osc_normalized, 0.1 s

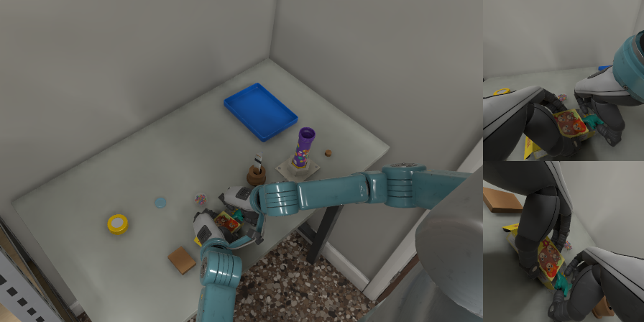R 519 -51 0, 2 -14 -99, 99 17 0, 21, tips 16 22 107, 17 71 108, 6 44 67. L 514 10 20, 11 -62 -78, -99 -13 -4, 53, tips 16 -12 124, 21 -79 125, 4 -79 125. Base. Camera 144 357 940, 42 -44 -79, -67 -74 6

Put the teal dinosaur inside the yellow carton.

[0.000, 0.000, 0.000, 0.000, 0.000, 0.000, 0.56, 0.003, -0.017, 0.005, 0.000, 0.013, 0.000, 0.000, 0.000, -0.011, 0.000, 0.000, 0.000, 0.000, 0.000, 0.000, 0.22, 0.000, 0.000, 0.000, 0.000, 0.000, 0.000, 0.000, 0.000, 0.000, 0.000, 0.000, 0.000]
